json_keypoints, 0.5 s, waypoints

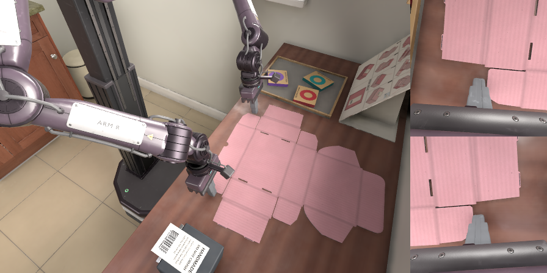R 464 -196 14, 26 5 -97, 8 -100 -3, 0. L 432 193 14, 26 1 -97, 9 -100 2, 0. Base. Camera 628 -494 679, -34 54 -77, 86 52 -1
{"right": {"points": [433.7, -201.8, 130.1, 463.6, -186.1, 14.5, 465.2, -206.1, 14.0]}, "left": {"points": [401.3, 191.8, 130.2, 433.1, 182.6, 14.4, 431.3, 202.6, 14.1]}, "base": [0.0, 0.0, 0.000]}

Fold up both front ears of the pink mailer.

{"right": {"points": [401.4, -197.2, 132.3, 431.0, -180.6, 16.7, 432.6, -200.6, 16.0]}, "left": {"points": [380.8, 187.4, 131.4, 412.4, 175.6, 15.8, 410.7, 195.9, 15.0]}, "base": [-0.1, -0.2, 0.000]}
